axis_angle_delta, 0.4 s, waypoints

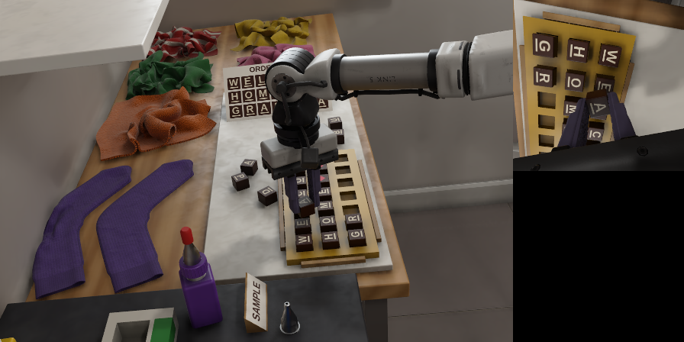R 665 326 72, 1 1 -100, 82 57 1, 25. Camera 485 1137 671, 25 -81 -54, -97 -22 -12

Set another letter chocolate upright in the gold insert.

position: -6.7 -4.4 -1.2; rotation: -0.02 0.02 -1.00 21.4; gripper: 2.2
